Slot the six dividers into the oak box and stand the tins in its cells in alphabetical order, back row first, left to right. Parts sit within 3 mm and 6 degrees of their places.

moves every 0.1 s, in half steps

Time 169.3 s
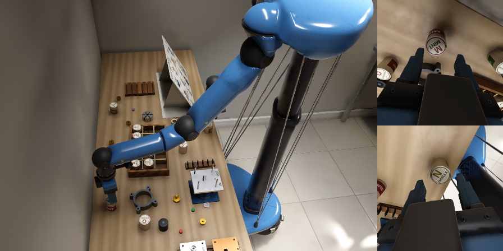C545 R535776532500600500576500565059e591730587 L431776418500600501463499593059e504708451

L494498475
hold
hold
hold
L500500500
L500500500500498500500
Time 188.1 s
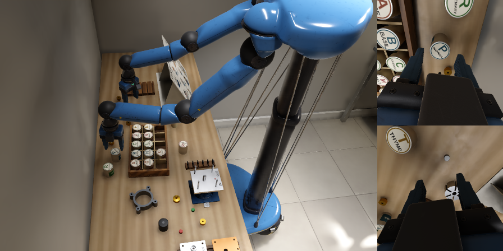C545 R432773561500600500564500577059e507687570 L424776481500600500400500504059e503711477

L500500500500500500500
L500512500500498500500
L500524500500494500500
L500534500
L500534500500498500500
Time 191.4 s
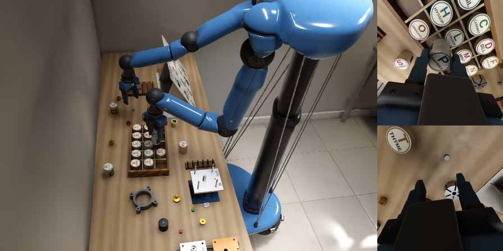C545 R432773561501600500564500577059e507687570 L471767494499600500420499560042e547730477

L528502508501510498500
hold
hold
hold
L500520500
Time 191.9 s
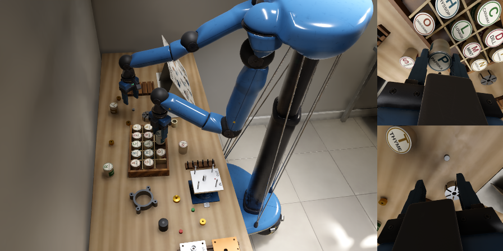C545 R432773561501600500564500577059e507687570 L475768495500600500422500563042e550730476

L500542500
L500556500
L500560500500500500500
L501550498
L501534498
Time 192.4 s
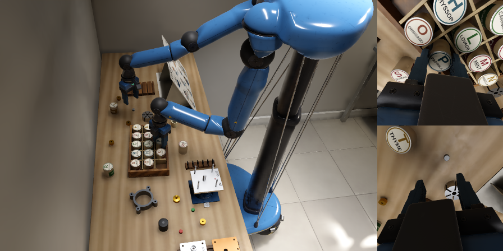C545 R432773561500600500564500577059e507687570 L475782495500600500422500563042e552730476

L500518500
hold
hold
hold
L500500500500500500517
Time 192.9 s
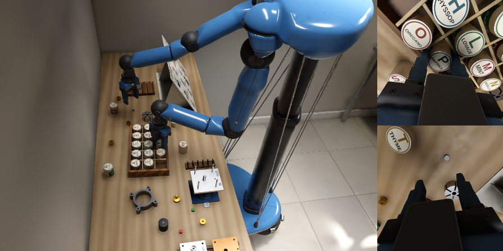C545 R432773561500600500564500577059e507687570 L475784495500600500422500563042e552730476

hold
hold
hold
hold
hold
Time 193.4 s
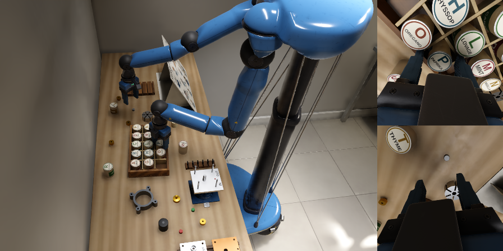C545 R432773561500600500564500577059e507687570 L475784495500600500422500563059e552730476

L500496500
L500478500
L497458498
L473454483499498502500
L449458465496498502500
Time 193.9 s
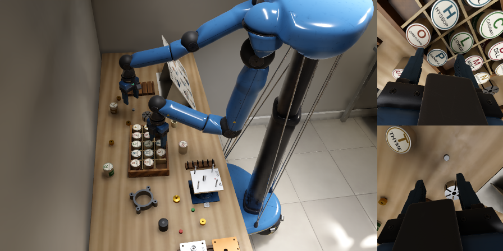C545 R432772561500600500564500577059e507687570 L472777493499600500422500563059e550730476

L430474453493498503500
L419492448492498505500
L416500446491498506500
L418502446491496506500
L418502446493496507500
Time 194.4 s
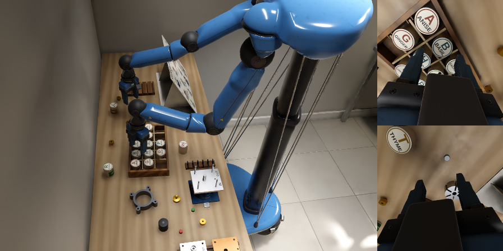C545 R432773561500600500564500577059e507687570 L448774478495600492420500560059e532726477

L418502446493498507500
L418504446491498506500
L418504446491498506500
L421502449494498506500
L427502454494498506500
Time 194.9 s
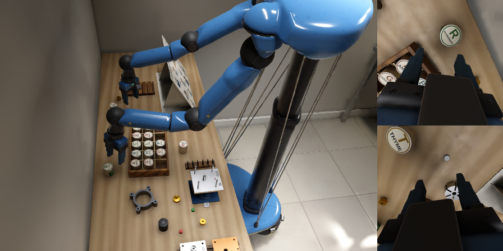C545 R432773561500600500564500577059e507687570 L428775464491599486419501559059e513718474

L445502463494498506500
L461500475
L480500487498500503500
hold
L502500501
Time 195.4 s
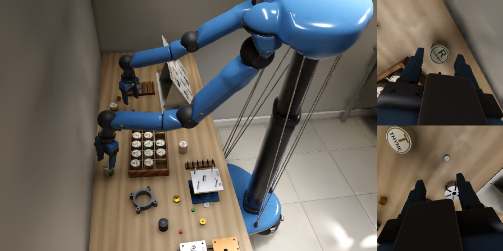C545 R432773561500600500564500577059e507687570 L419776458488598483419500558059e505713472

hold
hold
hold
L500512500500498500500
L502524501
L502532501
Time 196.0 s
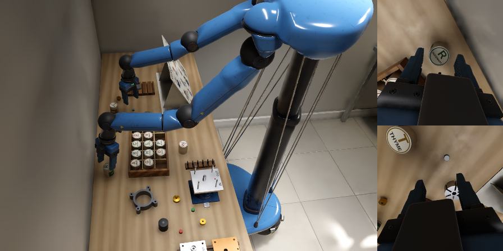C545 R432773561500600500564500577059e507687570 L419779458488598483418500557059e505713472

L502536501
L500530500
L500522500
L500510500
hold
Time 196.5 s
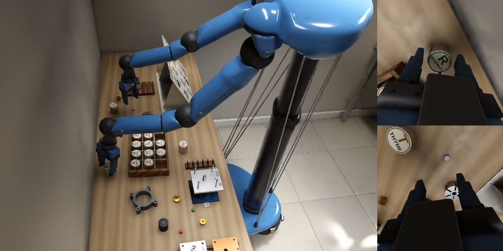C545 R432773561501600500564500577059e507687570 L419786458488598483418500557059e504712472

hold
L502500501500498500474
hold
hold
hold
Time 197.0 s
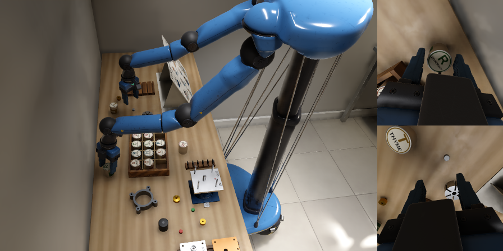C545 R432773561501600500564500577059e507687570 L419786458488598483418500557048e504712472

hold
L501498498
hold
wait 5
L499498502
hold
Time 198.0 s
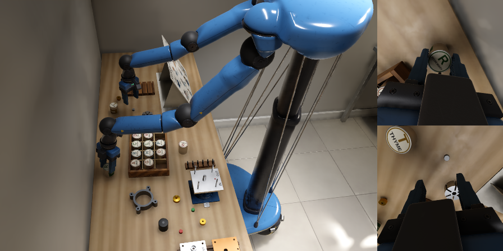C545 R432773561501600500564500577059e507687570 L419785458488598483418500557042e504712472

hold
hold
L503478499
L503456499
L500446500
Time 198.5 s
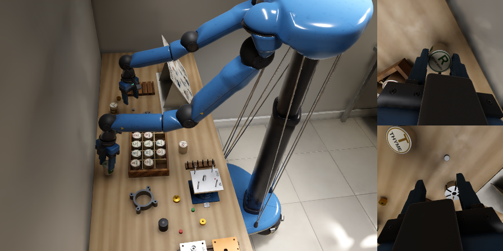C545 R432773561501600500564500577059e507687570 L419781458488598483418500557042e505713472

L503444502
L512446510
L522452521500502500500
L542464539
L562476556500502500500
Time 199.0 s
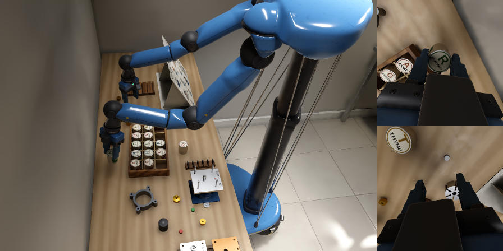C545 R432773561501600500564500577059e507687570 L424767463488598483418500557042e511717474

L571488564500504500500
L573498568
L575502569499502497500
L575504569499504497500
L573504568
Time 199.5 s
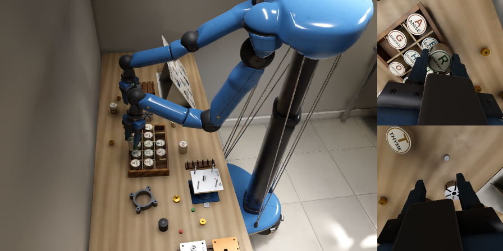C545 R432773561501600500564500577059e507687570 L446766484487598483420500560042e529725479

L573504568500502500500
L575502569501504498500
L575502569
L571502564500502500500
L564502560500502500500
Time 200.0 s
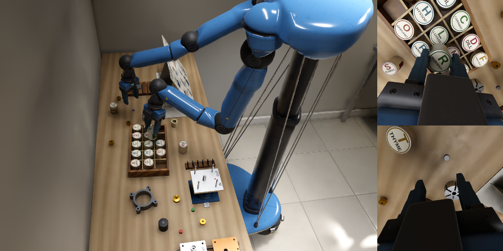C545 R432773561501600500564500577059e507687570 L466766502487598483422500562042e544729481

L553502548503502499500
L538504534503502499500
L519502519
hold
hold
